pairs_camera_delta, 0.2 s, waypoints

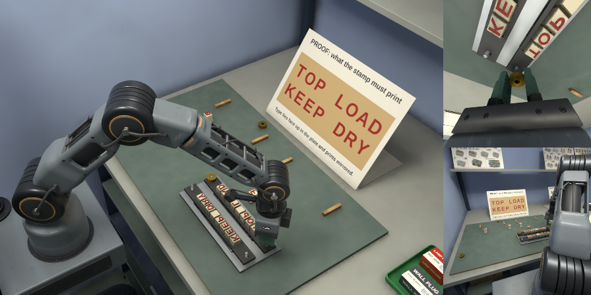R 112 209 1222, 1 72 69, 25 -67 70, 27. Base. Camera 1070, 0 -73 -69

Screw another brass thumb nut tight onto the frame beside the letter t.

position x=+0 y=+5 z=+3 grip=-27 | base forward=+0 left=+0 turn_left=+0.0
